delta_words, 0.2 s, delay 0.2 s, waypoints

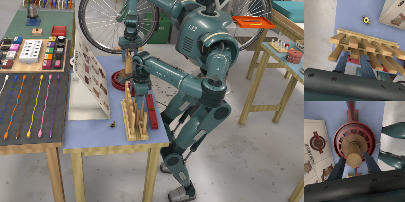R -52 722 1353, 0 100 1, 94 0 35, 52. L 11 731 974, 0 100 0, -20 0 98, 34. Base. Camera 872, 6 59 81, 100 -9 0

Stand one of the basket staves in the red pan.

R left 1 up 39 away 1 tipnear 1 L down 18 near 1 cw 1 B500500500
